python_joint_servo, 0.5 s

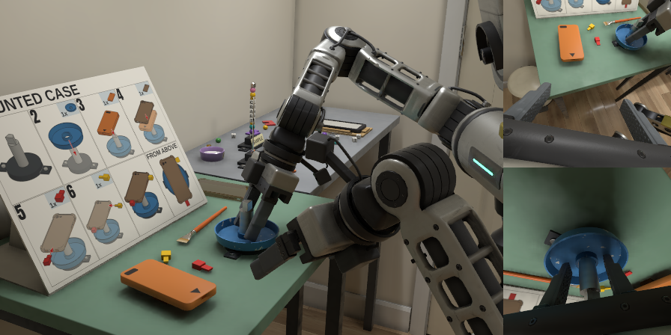R joints 120 35 -116 115 -94 61 63, 467 -97 834, 41 12 -91, -29 96 0, 48. L joints 43 53 -6 123 -88 92 -8, 416 207 930, 42 -59 -69, -84 -54 -5, 103. Torso joints 223. Base. Camera 504 858 1265, -4 -95 -32, -100 4 2
right.servo_j([2.097, 0.614, -2.024, 2.000, -1.634, 1.060, 1.106])
right.gripper.move(0.048)
left.servo_j([0.749, 0.933, -0.113, 2.148, -1.540, 1.612, -0.139])
left.gripper.move(0.103)
torso.move(0.223)
base.move(0.000, 0.000, 0.000)

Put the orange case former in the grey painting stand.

right.servo_j([2.246, 0.715, -1.923, 2.007, -1.446, 1.217, 1.003])
left.servo_j([1.160, 0.603, -0.593, 1.814, -1.880, 1.732, 0.078])
left.gripper.move(0.096)
torso.move(0.224)
